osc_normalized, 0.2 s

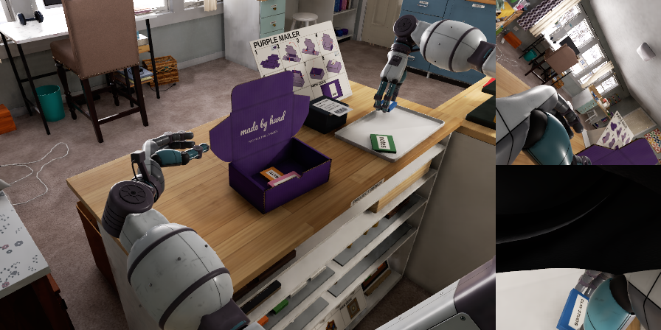R 689 -563 60, 0 0 -100, -15 99 0, 67, tips 21 13 153, 30 100 155, 6 100 155. L 761 217 179, -5 -100 -5, -100 5 8, 40, tips 21 -28 153, 30 -88 154, 6 -88 154. Base. Camera 105 647 652, 61 -56 -57, -68 -74 0

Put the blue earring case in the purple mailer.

[-0.040, 0.213, 0.187, -0.002, 0.004, -0.043, 0.13, 0.000, 0.000, 0.000, 0.000, 0.000, 0.000, 0.000, 0.000, 0.000, 0.000, 0.000, 0.000, 0.000, 0.000, 0.000, 0.32, 0.000, 0.000, 0.000, 0.000, 0.000, 0.000, 0.000, 0.000, 0.000, 0.000, 0.000, 0.000]
